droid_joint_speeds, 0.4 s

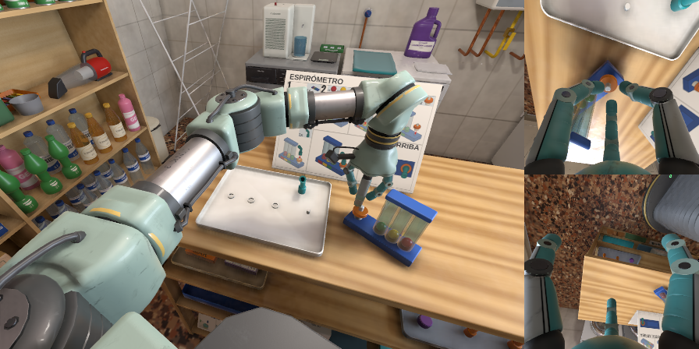R joints -14 120 22 100 -96 109 75, 390 -462 249, 0 0 -100, 0 100 0, 142, tips 0 -82 147, 71 41 147, -71 41 147. L joints 90 17 -83 77 -131 118 83, 570 71 94, 0 0 -100, 44 90 0, 26, tips 0 21 147, 18 -10 147, -18 -11 147. Torso joints 322. Base. Head 33 41. Camera 97 43 515, 64 41 -65, 54 -84 0

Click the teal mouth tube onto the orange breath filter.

[0.00, 0.00, 0.00, 0.00, 0.00, 0.00, -0.01, 0.00, 0.000, 0.000, 0.000, 0.000, 0.000, 0.000, 0.000, 0.000, 0.000, 0.12, 0.15, -0.19, 0.02, 0.24, -0.16, -1.23, 0.76, 0.000, 0.007, 0.000, 0.006, -0.005, 0.000, -0.004, -0.002, 0.000, -0.001, 0.000, 0.000, 0.000, 0.00, 0.00]
